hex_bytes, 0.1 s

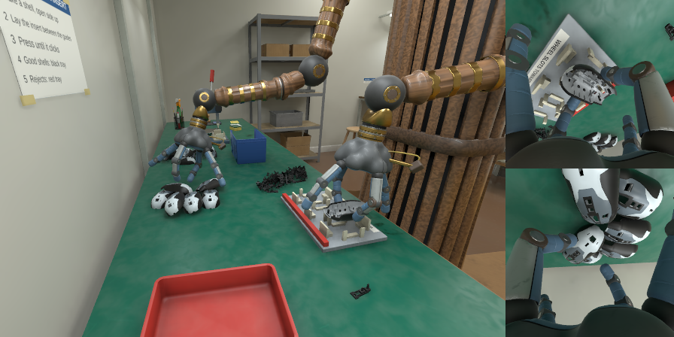R -246 328 810, -27 90 -34, -25 -41 -88, 65, tips 0 -43 179, 145 0 158, 0 42 178, -144 0 160. L 241 317 565, -19 98 -5, 25 0 -97, 57, tips 0 39 179, 120 0 175, 0 -37 178, -120 0 175. Camera 401, -1 35 94, 100 1 0

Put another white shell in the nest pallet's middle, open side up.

8047D68367BE8937EEA8E80080080080080080080080080080080080081780A85680C7E57FEC938008008008188007F08008008007E98007F3
